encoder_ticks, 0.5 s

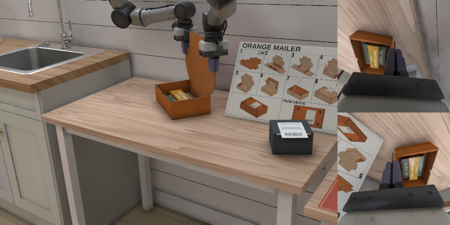R joints 1 65 -57 125 34 -69 -13, 217 -312 978, -1 1 -100, -96 28 2, 2. L joints 17 13 -63 104 22 -100 -41, 308 3 978, -2 0 -100, 96 -28 -2, 2. Torso joints 618. Base. Camera -693 -1498 1395, 48 80 -36, 85 -53 -6
2061,2784,1403,3475,2440,1264,1897,2,2245,2200,1333,3229,2303,910,1583,2,618,0,0,2048

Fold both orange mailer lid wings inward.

2026,2781,1422,3489,2408,1260,2012,0,2210,2197,1354,3250,2268,903,1670,0,618,0,0,2048
